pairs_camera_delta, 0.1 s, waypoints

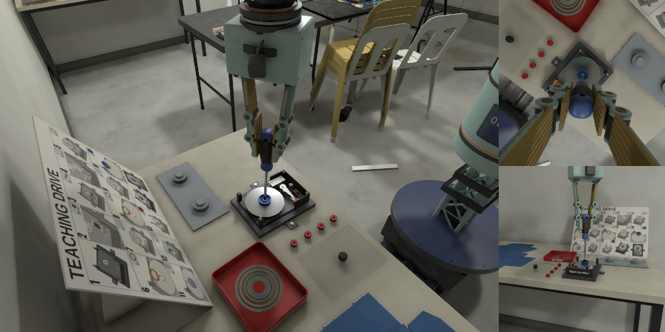R 36 -40 598, 2 73 68, -91 -27 31, 30. Base. Camera 1360, -3 -73 -68

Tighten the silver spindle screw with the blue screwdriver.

position x=-3 y=-17 z=-12 rotation rx=-0.1 ry=+1.1 rz=+1.0 grip=-9 | base forward=+0 left=+0 turn_left=+0.0
